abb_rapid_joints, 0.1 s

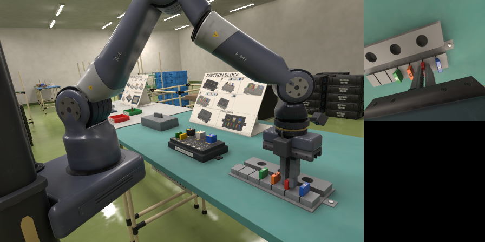R joints 74 52 75 0 52 -50, 200 -501 888, 0 -1 -100, -40 -92 1, 7. Torso joints 535. Base. Camera -303 -529 1173, 83 50 -25, 50 -86 -9
MoveAbsJ [74.2,51.9,75.2,-0.5,52.4,-50.3], vmax, fine, tool0;
g_MoveTo 7.4;
Set_torso [534.8];
Set_base [0.0,0.0,0.0];

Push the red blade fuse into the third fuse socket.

MoveAbsJ [74.2,51.1,75.3,-0.5,53.0,-50.3], vmax, fine, tool0;
g_MoveTo 0.4;
